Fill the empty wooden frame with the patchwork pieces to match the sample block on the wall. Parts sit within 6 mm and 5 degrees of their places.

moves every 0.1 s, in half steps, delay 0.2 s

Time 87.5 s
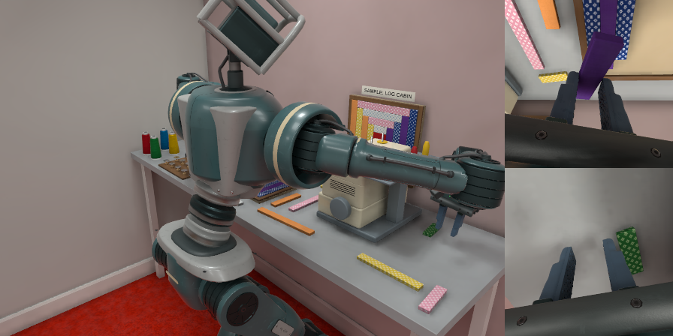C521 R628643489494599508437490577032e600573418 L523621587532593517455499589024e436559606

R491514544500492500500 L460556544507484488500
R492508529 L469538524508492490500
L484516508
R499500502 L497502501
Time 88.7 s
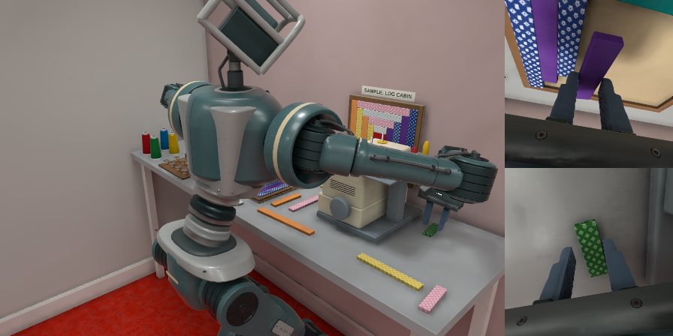C521 R626647501493599507432490572032e602576429 L514638599535589529437500577024e428565603

R499514502 L498522499
R500506500500500500500 L500514496
L497508490
R500500500 L493504484
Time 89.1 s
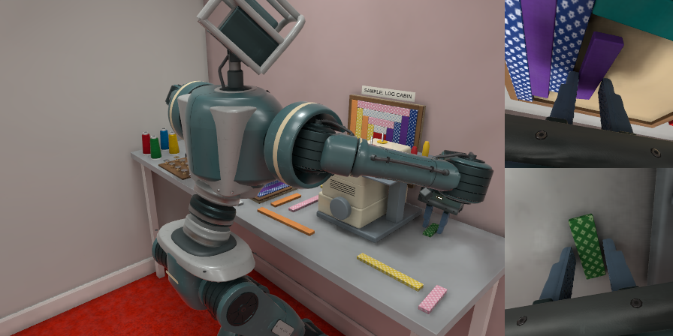C521 R627651502493599508431489571032e602578430 L514645599532590530432499574024e431566605

L493502484
L496502490
hold
hold
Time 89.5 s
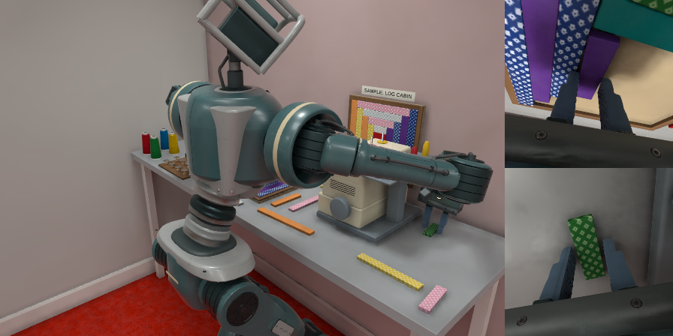C521 R627651502493599508431489571032e602578430 L513645597533589531432499574023e431566604

hold
hold
R501500498
hold
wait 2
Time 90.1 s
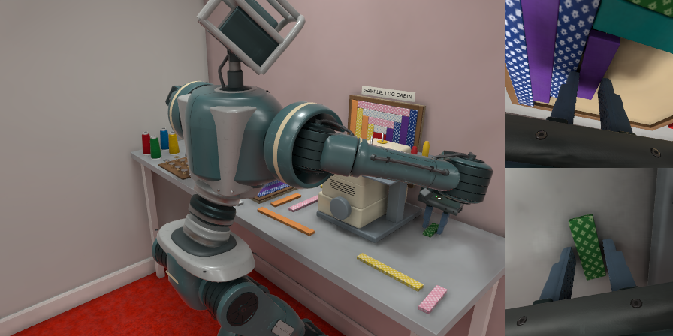C521 R627651502493599508431489571032e602578430 L513645597533589531432499574023e431566604

L500500500500500500500
hold
hold
hold
R500500500500500500468 L500500500500500500536
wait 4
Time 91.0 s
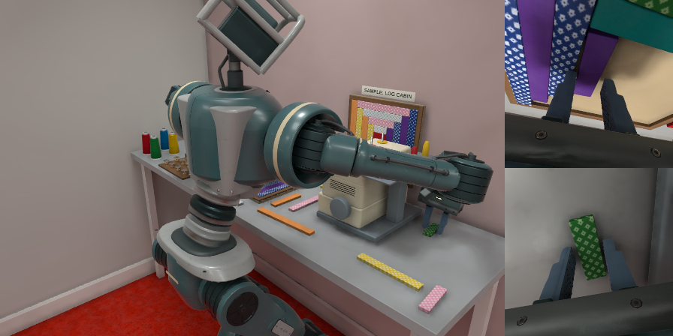C521 R627651502493599508431489571032e602578430 L513645598533589532432499574038e430566604

hold
hold
hold
R500494500 L502496496
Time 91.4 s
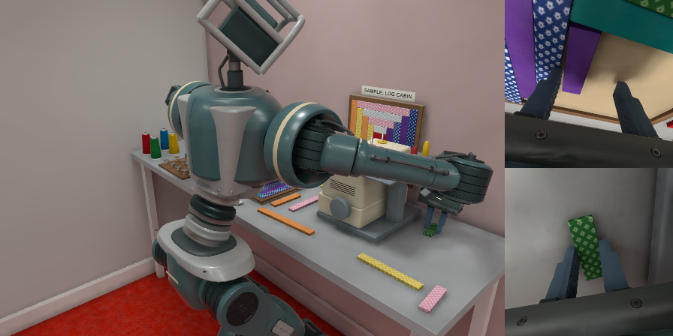C521 R627651502493599508431489571023e602578430 L513645598532589532432499574059e430566604

R498482499 L502484496
R503472488 L505474498497498501500
R513470469 L507480499496494505500
R514474445 L510488496492490508500
R494482420498500499500 L514490493490486509500
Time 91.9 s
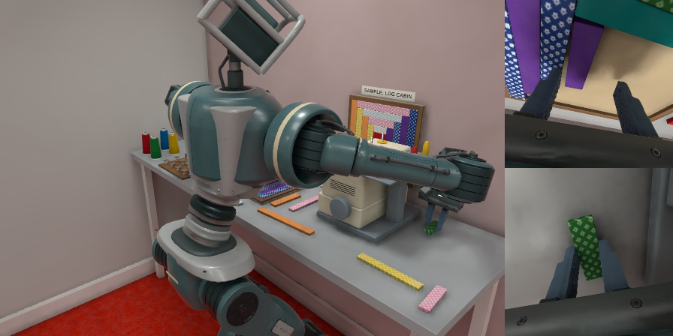C521 R627648501493599508431490571023e602576429 L513642597532589531432499573059e430566604

R472488400 L514488493489482511500
R458492392498500499500 L516488493487480510500
R449492388498500499500 L518488492485480509500
R444492390496500498500 L519488491485480511500
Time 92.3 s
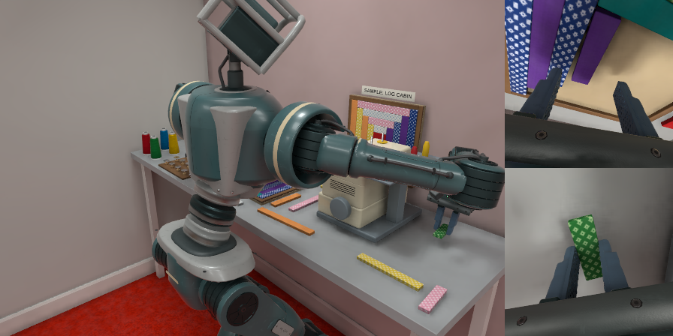C521 R625643482494600507431491571023e596572408 L516639596522594527424499565059e439564607

R442490388 L517486490485480511500
R445484391 L517486490485480509500
R446478389498498499500 L520484489484480508500
R450472391496496498500 L520486489484480508500
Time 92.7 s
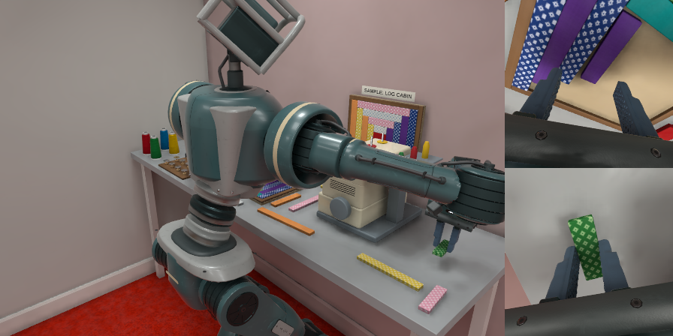C521 R615641461496600506430493571023e586567392 L519637594512597520416499554059e445563608

R453468394496496498500e401466431 L519486491484482507500
R458462403496496498500e398470443 L519488491484482507500
R460468414496498498500e405472457 L516488492485482505500e523492501
R459490431494502498500 L514490493488486504500
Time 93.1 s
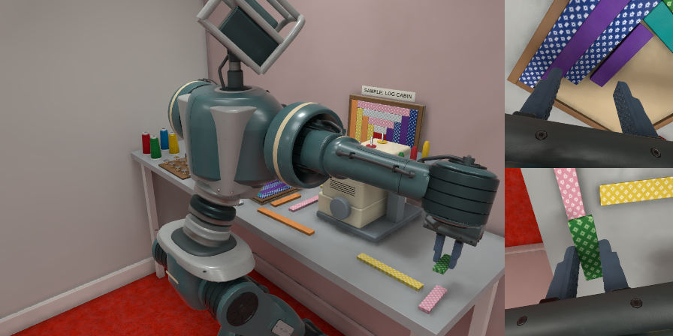C521 R603634435497600504429495570023e560557372 L524633592503600508408500539059e453562609

R464504455495506496500 L511492494492490503500
R479506476 L505496498
R494502493498502499500
R500500500
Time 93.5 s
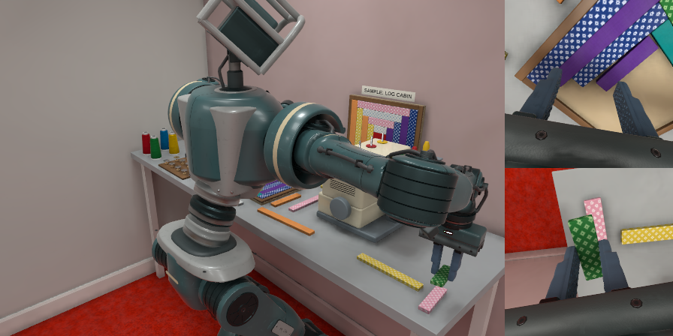C521 R596631422500600501429499571023e549553368 L527631590500600501405500531059e456561609

hold
hold
B500502500
B499506500
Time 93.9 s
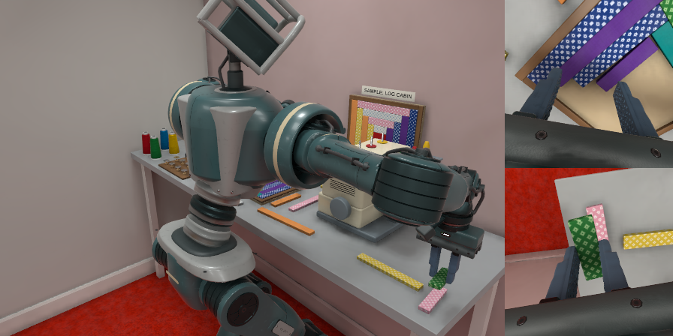C521 R595631422500600500430500571023e548552367 L527631590500600500405500530059e456561609

L500500500498500499500 B499510500
B499513500
B498515500
B498518500
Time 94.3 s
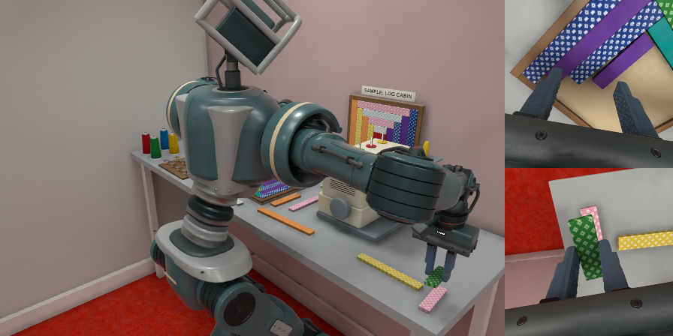C521 R593631424500600500430500571023e546552369 L525631592500600500405500530059e455561610

B497521500
B497524500
B497527499
B497529499
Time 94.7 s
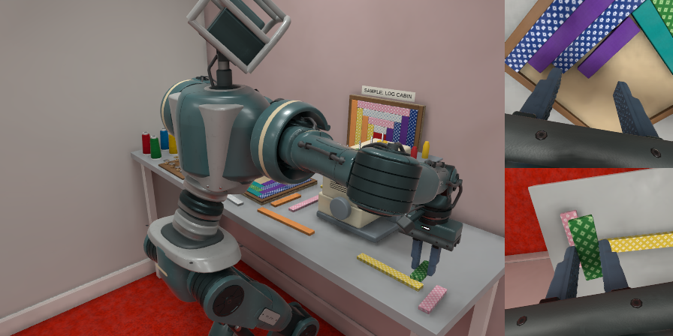C521 R587631429500600500430500571023e541552374 L519631598500600500405500530059e449561616

B496531500
B496533500
B496535500
B496537500
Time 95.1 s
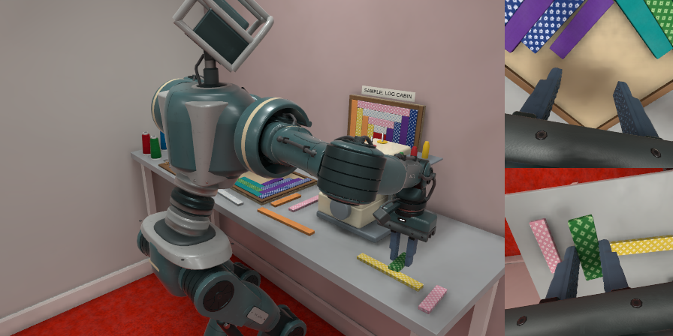C521 R576631440500600500430500571023e529552386 L509631608500600500405500530059e438561627

B496538500
B496539499
B495539499
B495539500
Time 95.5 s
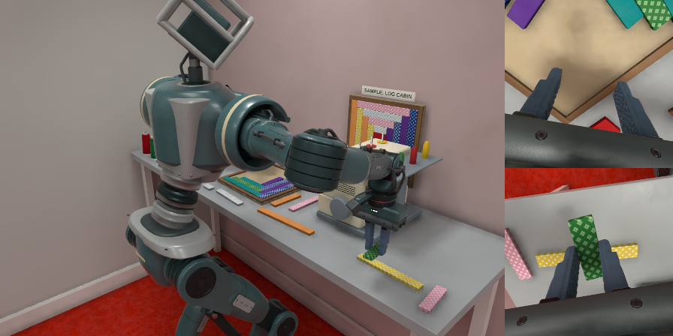C521 R565631451500600500430500572023e518552397 L497631620500600500405500531059e426561639

B495540500
B496539500
B496539499
B496538499
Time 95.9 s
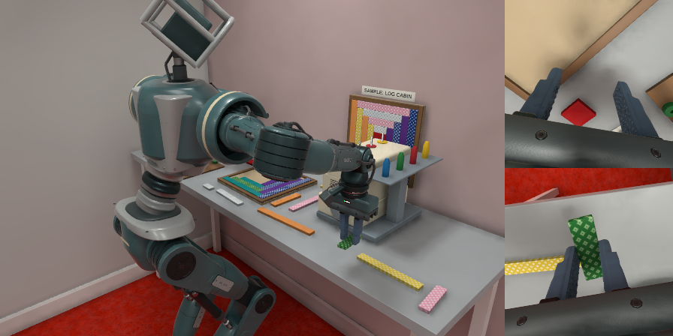C521 R554631462500600500430500572023e508552406 L487631631500600500405500531059e417561648

B495537500
B495536500
B496534500
B497532500
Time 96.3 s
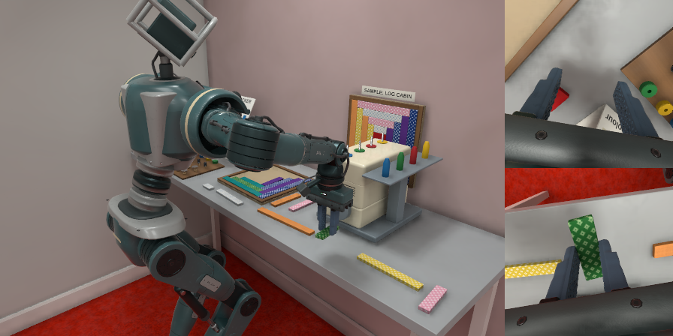C521 R542631473500600500430500572023e496552418 L475631642500600500405500531059e406561660

B497531500
B497529499
B497526499
B497523500
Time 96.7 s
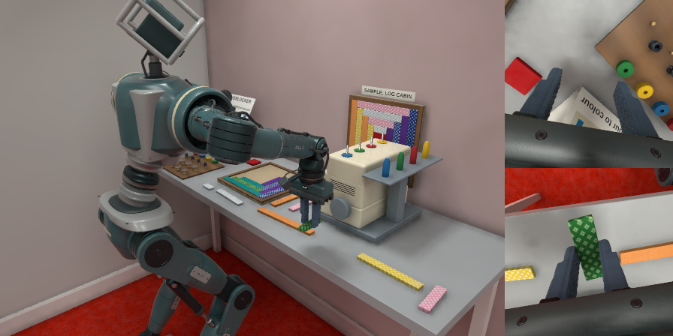C521 R531631484500600500430500572023e484552430 L464631653500600499405500531059e394561672

B497520500
B498517500
B499514500
B499511500
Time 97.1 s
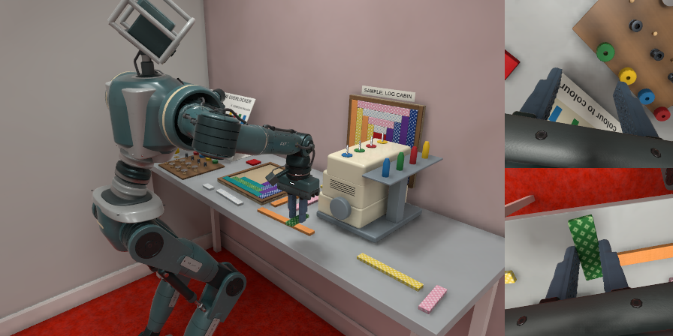C521 R525631491500600500430500572023e478552437 L458631660500600499405500531059e387561678

B499507500
B499504500
hold
hold
